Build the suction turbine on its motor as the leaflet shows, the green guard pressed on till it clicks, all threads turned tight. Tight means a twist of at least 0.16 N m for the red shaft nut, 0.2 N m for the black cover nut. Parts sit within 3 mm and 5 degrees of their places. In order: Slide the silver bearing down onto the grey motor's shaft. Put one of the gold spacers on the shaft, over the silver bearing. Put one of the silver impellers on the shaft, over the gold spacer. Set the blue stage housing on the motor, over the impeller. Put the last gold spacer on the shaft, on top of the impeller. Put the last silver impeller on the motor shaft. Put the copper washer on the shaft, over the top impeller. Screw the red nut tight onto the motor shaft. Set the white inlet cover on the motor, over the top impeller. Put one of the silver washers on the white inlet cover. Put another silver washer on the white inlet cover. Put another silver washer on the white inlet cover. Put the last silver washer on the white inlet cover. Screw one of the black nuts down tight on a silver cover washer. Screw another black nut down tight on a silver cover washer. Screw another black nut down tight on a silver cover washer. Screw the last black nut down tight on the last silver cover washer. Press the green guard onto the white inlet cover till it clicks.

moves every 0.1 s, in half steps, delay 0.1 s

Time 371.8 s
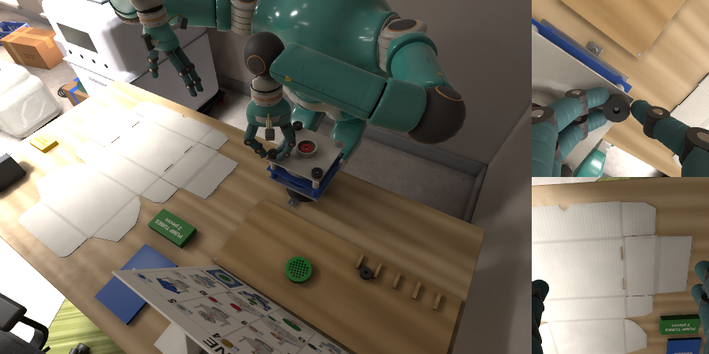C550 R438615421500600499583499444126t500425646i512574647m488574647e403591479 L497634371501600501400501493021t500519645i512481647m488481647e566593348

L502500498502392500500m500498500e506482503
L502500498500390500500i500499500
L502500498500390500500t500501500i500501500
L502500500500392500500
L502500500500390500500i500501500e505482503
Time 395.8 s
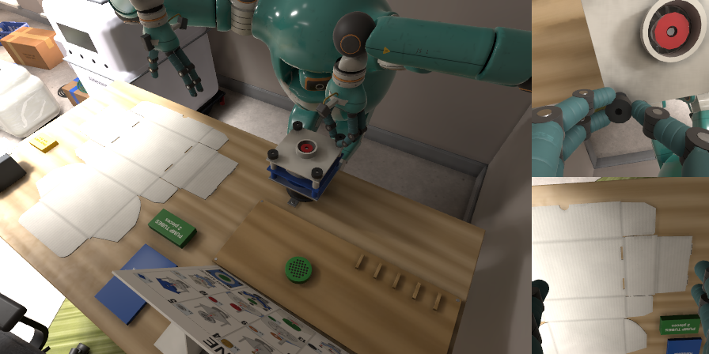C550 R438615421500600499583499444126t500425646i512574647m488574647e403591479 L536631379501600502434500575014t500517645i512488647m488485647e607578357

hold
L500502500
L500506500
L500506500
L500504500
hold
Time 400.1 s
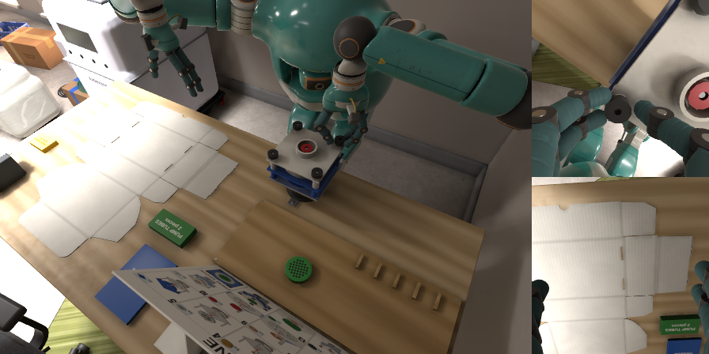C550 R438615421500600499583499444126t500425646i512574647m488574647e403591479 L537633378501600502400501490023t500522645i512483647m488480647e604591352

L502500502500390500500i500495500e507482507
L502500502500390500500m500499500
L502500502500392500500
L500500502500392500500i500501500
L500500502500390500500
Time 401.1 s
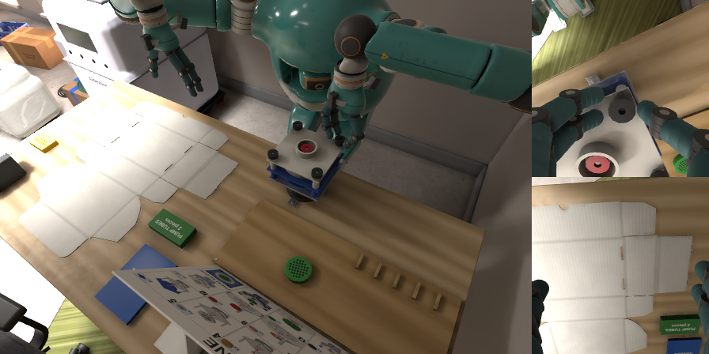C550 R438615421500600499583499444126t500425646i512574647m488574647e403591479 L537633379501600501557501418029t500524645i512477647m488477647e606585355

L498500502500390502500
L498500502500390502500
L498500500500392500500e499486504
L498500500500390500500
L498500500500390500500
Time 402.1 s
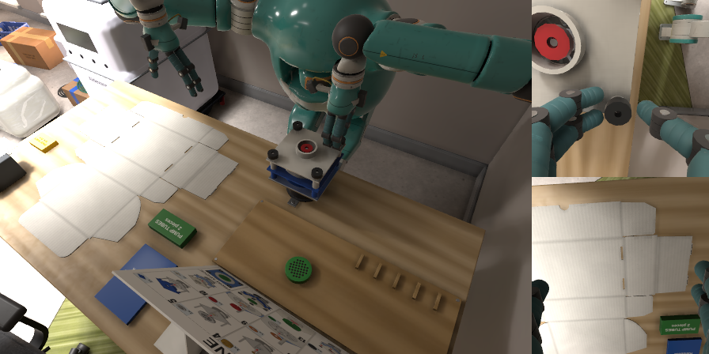C550 R438615421500600499583499444126t500425646i512574647m488574647e403591479 L536633380501600502544498590029t500524645i512477647m488477647e606581356

L500500498500390500500
L500500498500392500500
L500500498500390500500t500497501i500505500m500504500e503488506
L500500498500390500500t500496501m500505500
L502498498500398500500t500496500i500505500m500505500
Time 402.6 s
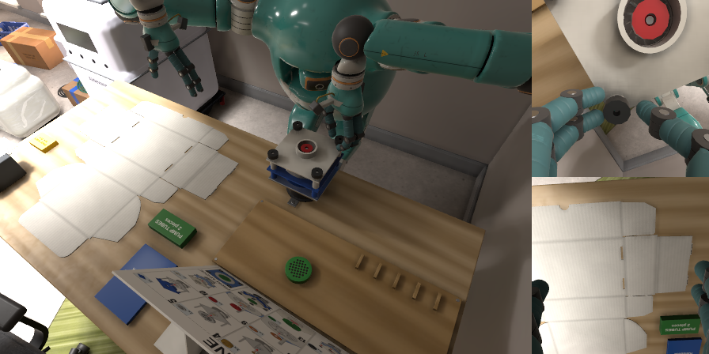C550 R438615421500600499583499444126t500425646i512574647m488574647e403591479 L536633379501600501445499583026t500522646i512479647m488479647e607578357

L502500498500438500500t500494500i500505500m500505500
L500500500500478500500t500494500i500505500m500501500
Lt500495500i500506500
Lt500496499i500503499m500505499
L500500500500508500500t500489495i500509496m500512496
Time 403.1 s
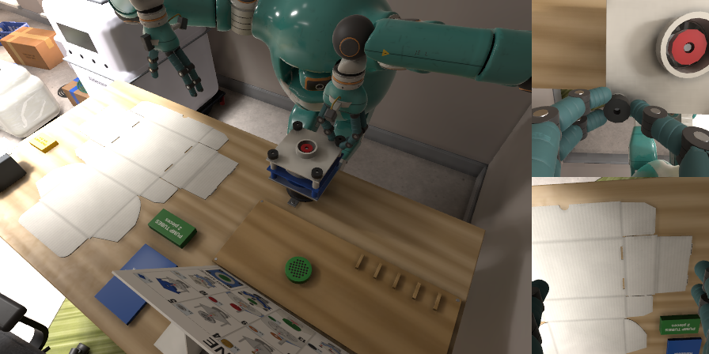C550 R438615421500600499583499444126t500425646i512574647m488574647e403591479 L536632379501600501417500556017t500517646i512484648m488481647e607577357

L500500502500548500500t500485493i500513494m500515495
L500500502500588500500
L502500502500606500500t500485493m500514495e500502500
L502500502500610500500
L502500502500610500500
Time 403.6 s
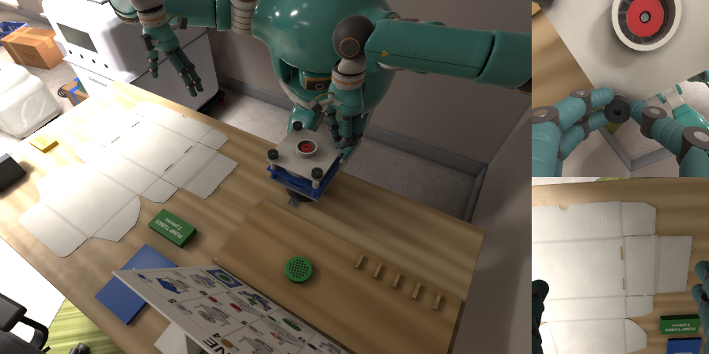C550 R438615421500600499583499444126t500425646i512574647m488574647e403591479 L536633379501600501469499595014t500516645i512486646m488483647e607578357

L504500501500610500500
L504500499500610500500
L504500499500610500500e504506499
L504500497500610500500t500483492i500513495m500515494
L504500497500610500500t500481491i500514494m500517493
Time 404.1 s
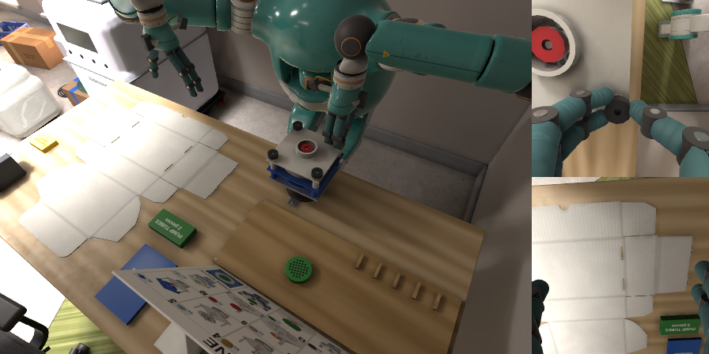C550 R438615421500600499583499444126t500425646i512574647m488574647e403591479 L537633380501600502567498574014t500516645i512486646m488483647e608581356

L501500496500610500500t500479490i500516494m500518493e498502500
L501500496498610500500
L501498494498610500500i500515494
L499500494500610500500m500518493
L499500494500608500500
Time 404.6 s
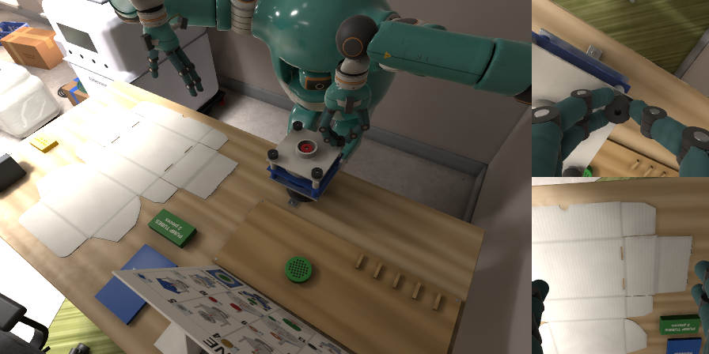C550 R438615421500600499583499444126t500425646i512574647m488574647e403591479 L538633379501600502598500479013t500515645i512487646m488483647e608582356

L497498494500610500500e496502499
L495500495498610500500
L495500495498610500500
L495498495500610500500
L494500497500610500500
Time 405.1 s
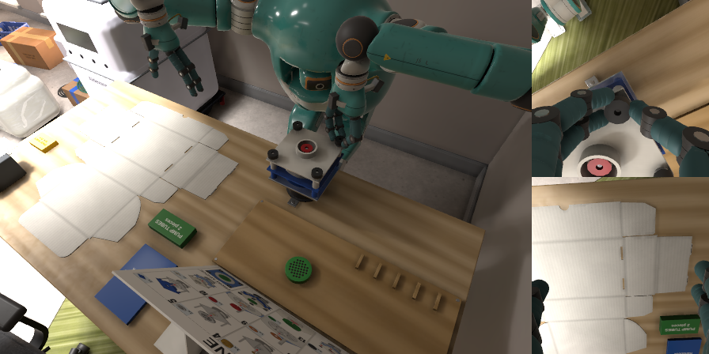C550 R438615421500600499583499444126t500425646i512574647m488574647e403591479 L538633379501600502531501405013t500515645i512487646m488483647e607585355

L494500497500610502500e494508497
L494498499500610502500
L492498501498610500500
L492500501498610500500e491508493
L494500503500610502500e494508497
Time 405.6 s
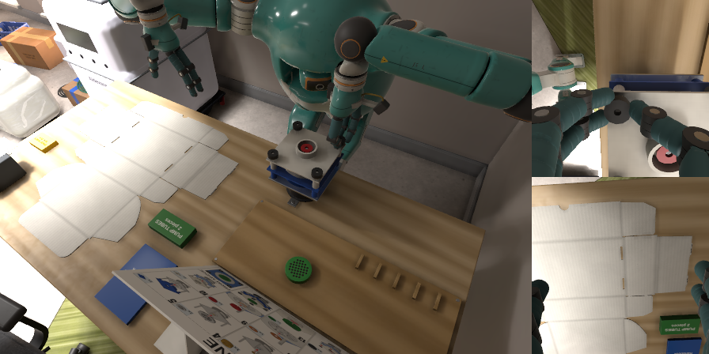C550 R438615421500600499583499444126t500425646i512574647m488574647e403591479 L537633378501600501433502426013t500515645i512487646m488483647e606588353

L494500503500610502500t500484493i500511496m500514495
L495500505500610500500t500494498i500504499m500505499
L497498505500602500500t500501500i500499500m500499500e489508495
L497500505500562500500t500502500i500498500m500498500
L498500502500510500500t500503500i500498500m500497500
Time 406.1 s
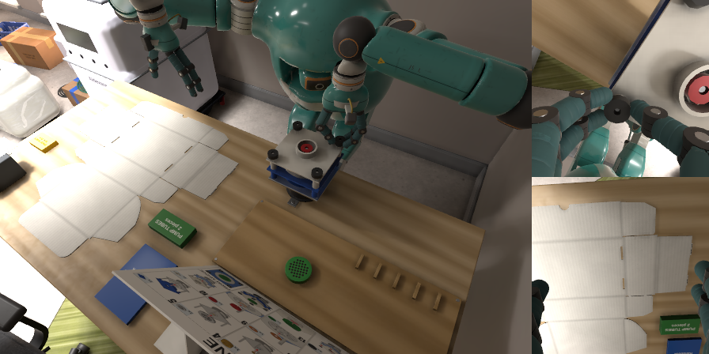C550 R438615421500600499583499444126t500425646i512574647m488574647e403591479 L536633378501600501401501513017t500517646i512484647m488481647e604591352

L500500500500454500500t500504499i500497499m500496499
L500500498500412500500t500506500i500494500m500495500
L502500498500394500500i500494500m500497500e511484507
L502500498500392502500i500496500m500499500
L502500500500392500500
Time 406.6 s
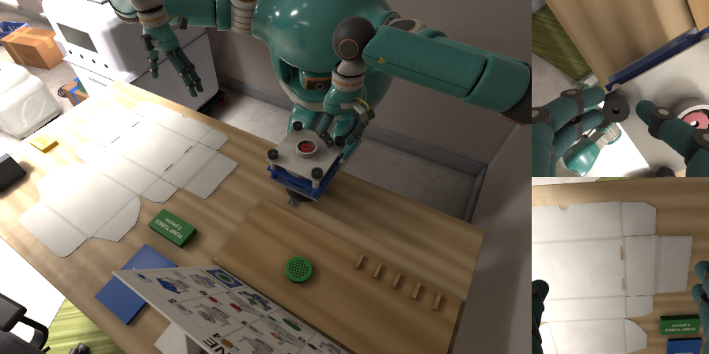C550 R438615421500600499583499444126t500425646i512574647m488574647e403591479 L536633378501600501412501452029t500523645i512478647m488476647e605589353

L502500500500390500500
L502500500500390500500
L502500500500390500500e509488505
L502500502500390500500
L502500502500390500500
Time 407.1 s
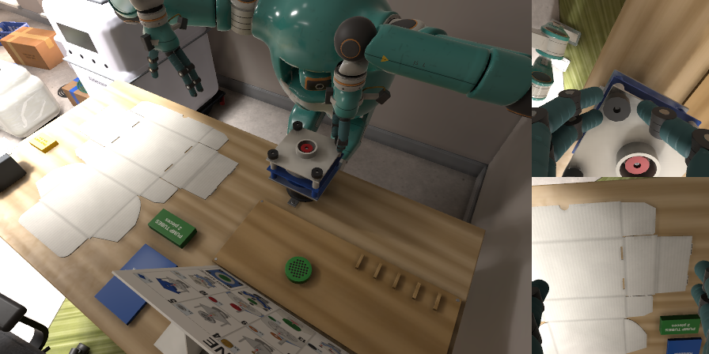C550 R438615421500600499583499444126t500425646i512574647m488574647e403591479 L537633378501600501497501400030t500524646i512477647m488477647e606586354

L502500502500392500500e509488505
L502500502500392502500
L502500502500390502500
L500500502502390500500
L500500502502392500500
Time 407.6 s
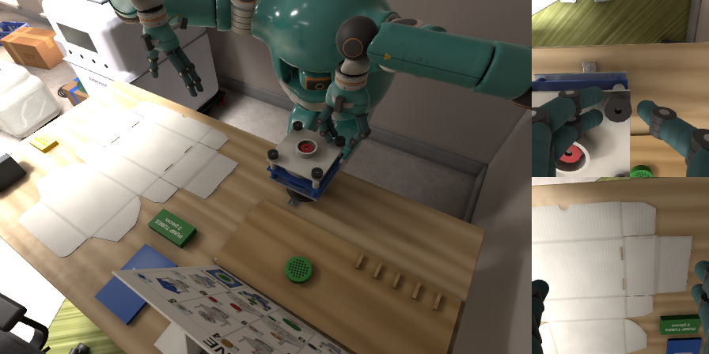C550 R438615421500600499583499444126t500425646i512574647m488574647e403591479 L538633379501600501585500447030t500524646i512477647m488477647e608584355

L500500502500390500500e503486506
L500500502500390500500
L498498502500392500500
L498500502500392500500
L498500500500390500500
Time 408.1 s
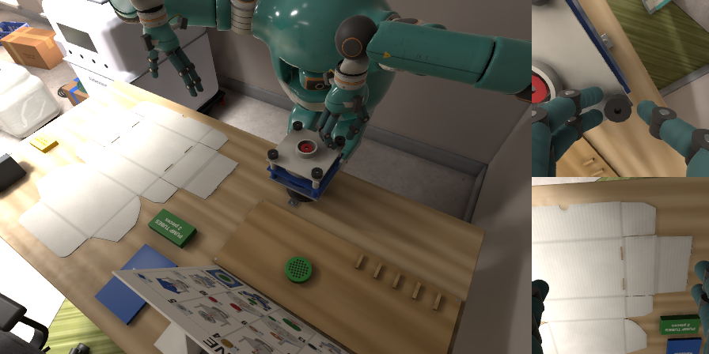C550 R438615421500600499583499444126t500425646i512574647m488574647e403591479 L537633379501600502589498546030t500524646i512477647m488477647e608581356

L498500500500390500500e499488504
L496500501500390500500
L498500500500390500500
L498500500500392500500
L498500500500392500500
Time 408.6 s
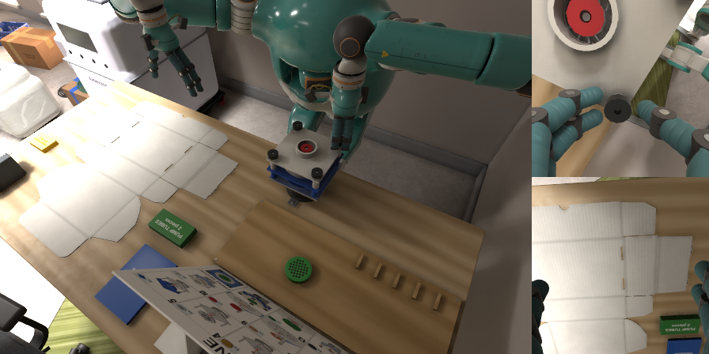C550 R438615421500600499583499444126t500425646i512574647m488574647e403591479 L537633379501600502505498600030t500524646i512477647m488477647e607579357

L498500498500390502500t500496500i500504500m500504500e503490506
L498500498500390502500t500495500i500505500m500505500
L500500498500398500500t500495500i500505500m500505500
L500500498500438500500t500495500i500505500m500505500
L500500500500478500500t500495500i500505500m500505500
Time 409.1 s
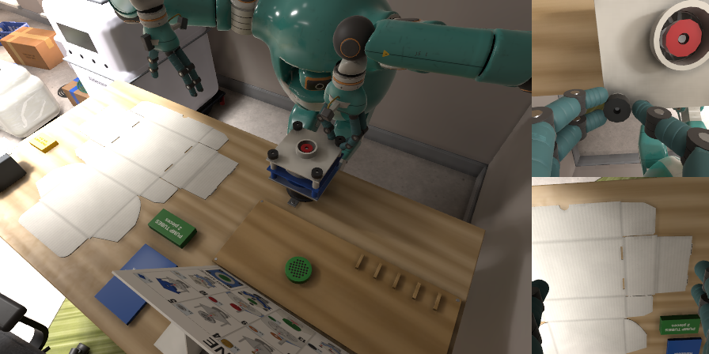C550 R438615421500600499583499444126t500425646i512574647m488574647e403591479 L536633379501600502420499560020t500519645i512482647m488481647e608578357

L500500500t500495500i500505500m500500499
Lt500499500i500501500m500502500
L500500500500508500500t500492496i500506497m500508497
L500500502500548500500t500485493i500512495m500514495
L500500502500588500500
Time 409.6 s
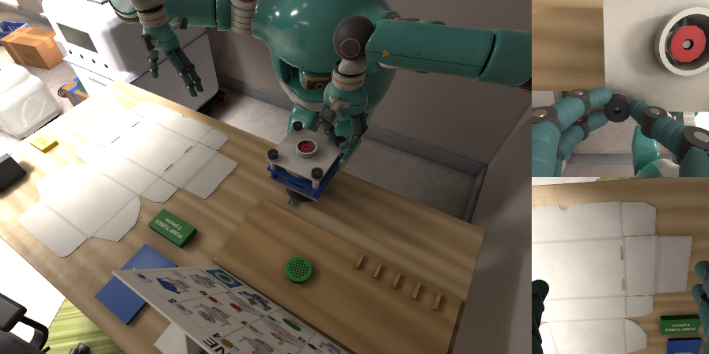C550 R438615421500600499583499444126t500425646i512574647m488574647e403591479 L536633379501600502422499563015t500516645i512485646m488483647e608578357

L500500502500606500500t500485494e500500500
L502498502498610500500m500513496
L502498500498610500500i500511496
L502500500500610500500t500484493i500512495m500514495
L502500498500610500500
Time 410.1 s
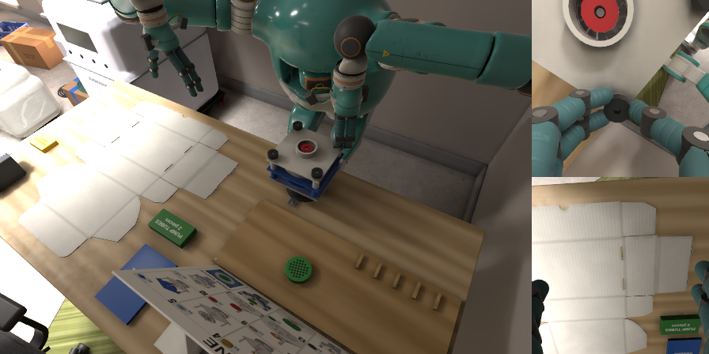C550 R438615421500600499583499444126t500425646i512574647m488574647e403591479 L537633380501600501511499599013t500515645i512485646m488484647e608579357

L502500498500610500500t500482491i500513495m500515494
L502500498500610500500t500480491i500514495m500516494e502504500
L502498498500610500500t500480490i500515494
L499498496500610500500
L499500496498610500500
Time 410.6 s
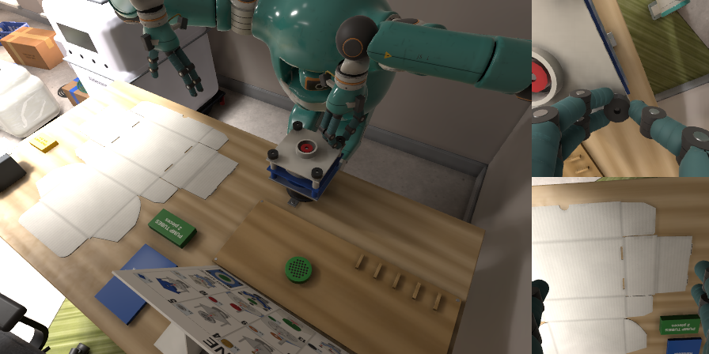C550 R438615421500600499583499444126t500425646i512574647m488574647e403591479 L538633379501600502592499540013t500515645i512486646m488484646e608581356

L499500496498610500500e498500500
L497498496500610500500
L497498496500608500500
L497500496500610500500
L495498497498610500500
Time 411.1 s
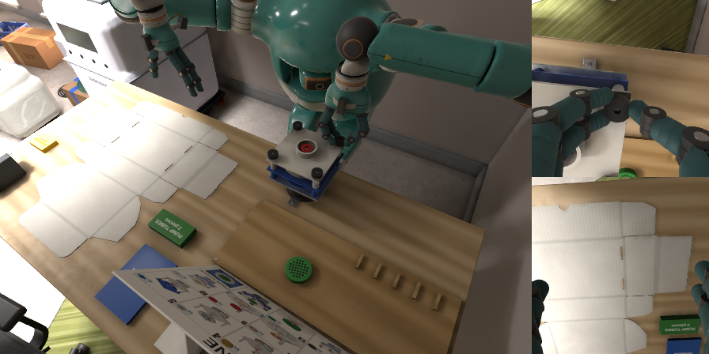C550 R438615421500600499583499444126t500425646i512574647m488574647e403591479 L538633379501600502581501441013t500515645i512486646m488484646e608583356

L495498497498610500500
L496500499500610500500e495504497
L496500499500610500500
L496498499500610500500
L494498501500610500500
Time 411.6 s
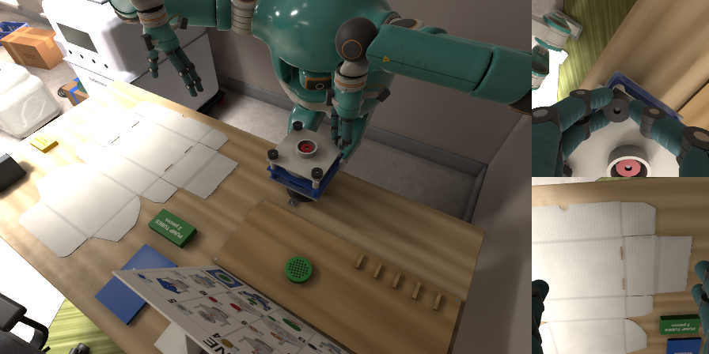C550 R438615421500600499583499444126t500425646i512574647m488574647e403591479 L537633378501600502489502401013t500515645i512486646m488484647e607586354

L494500501500608500500e489506495
L496498501500610500500
L496498503498610500500
L496500503498610500500t500485493i500511495m500512495
L498498502500610500500t500495498i500504499m500504499e495512495
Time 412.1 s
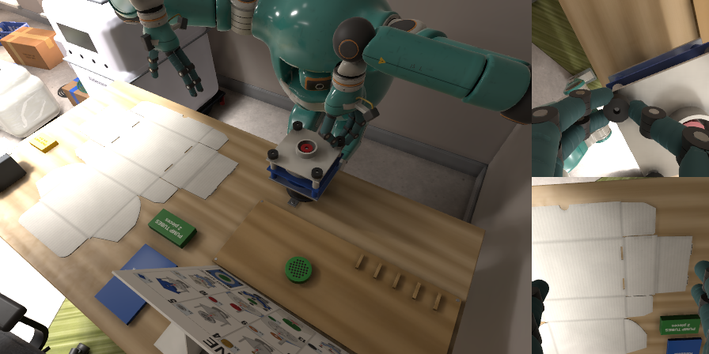C550 R438615421500600499583499444126t500425646i512574647m488574647e403591479 L536633378501600501409502459013t500515645i512485646m488484647e605589353

L498498502500602500500t500501500i500499500m500499500
L498500502500562500500t500502500i500498500m500498500
L500500500500510500500t500503500i500497500m500497500
L500500498500454500500t500504500i500497500m500497500e506490503
L500500498500412500500t500506500i500494500m500495500
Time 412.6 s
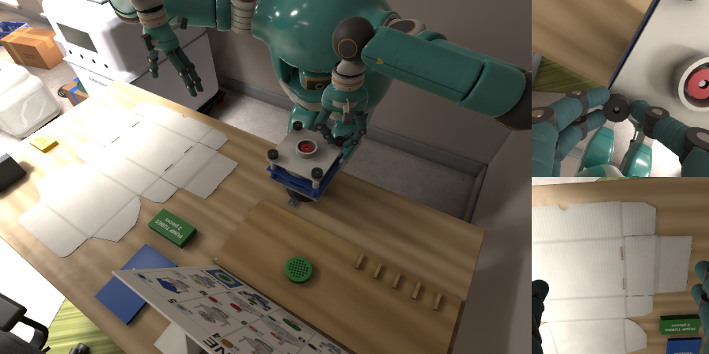C550 R438615421500600499583499444126t500425646i512574647m488574647e403591479 L536633379501600501400501509020t500518645i512482647m488480647e603591352

L502500498500394500500t500505500i500496500m500497499
L502500500500390500500i500497500
L502500500500390500500t500502500e511484507
L502500500500392500500
L502500500500392500500
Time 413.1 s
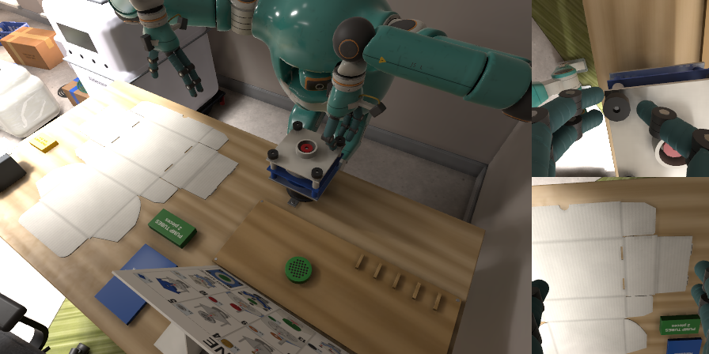C550 R438615421500600499583499444126t500425646i512574647m488574647e403591479 L537633378501600501439502421029t500524645i512477647m488477646e605588353

L502500500500390500500
L502500500500390502500
L502500500500390502500e507488507
L504500501500390500500
L502500502500392500500
